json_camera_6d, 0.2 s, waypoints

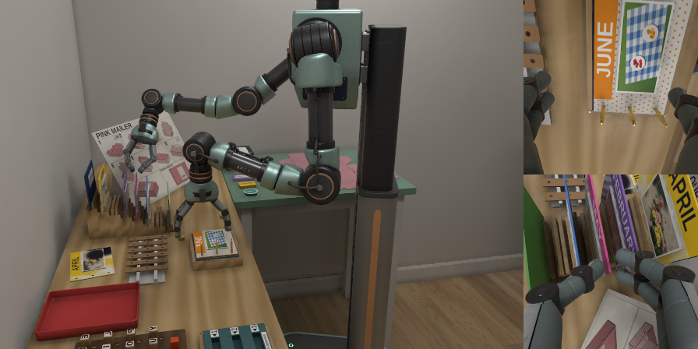R -401 -23 1569, -16 94 -30, -97 -20 -11, 10, tips 0 -14 146, 12 13 147, -12 13 147. L -160 147 1330, -1 92 40, 98 -7 19, 119, tips 0 69 146, 12 -67 147, -12 -67 147. Base. Camera 668, -1 -94 -33
{"right": {"position": [-0.401, -0.023, 1.569], "rotation": [0.164, -0.278, -0.947, -0.973, -0.203, -0.109], "gripper": 0.010, "thumb": [0.000, -0.014, 0.146], "index": [0.012, 0.013, 0.147], "middle": [-0.012, 0.013, 0.147]}, "left": {"position": [-0.160, 0.147, 1.330], "rotation": [-0.201, -0.394, 0.897, 0.979, -0.068, 0.190], "gripper": 0.119, "thumb": [0.000, 0.069, 0.146], "index": [0.012, -0.067, 0.147], "middle": [-0.012, -0.067, 0.147]}, "base": [0.000, 0.000, 0.000]}

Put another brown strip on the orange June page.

{"right": {"position": [-0.401, -0.012, 1.569], "rotation": [0.158, -0.276, -0.948, -0.976, -0.192, -0.107], "gripper": 0.010, "thumb": [0.000, -0.014, 0.146], "index": [0.012, 0.013, 0.146], "middle": [-0.012, 0.013, 0.147]}, "left": {"position": [-0.211, 0.149, 1.294], "rotation": [-0.235, -0.367, 0.900, 0.972, -0.075, 0.224], "gripper": 0.119, "thumb": [0.000, 0.069, 0.146], "index": [0.012, -0.068, 0.147], "middle": [-0.012, -0.067, 0.147]}, "base": [0.000, 0.000, 0.000]}
